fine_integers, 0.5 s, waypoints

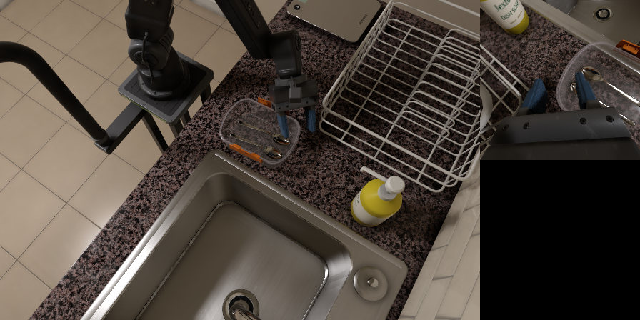R 378 33 61, 54 -51 -67, -69 -72 0, 50. Camera 509 -342 788, -25 30 -92, 83 56 -4
37776,3346,6089,24381,-9730,10800,5033

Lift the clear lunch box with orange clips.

37804,3429,6039,24363,-9755,10792,1033
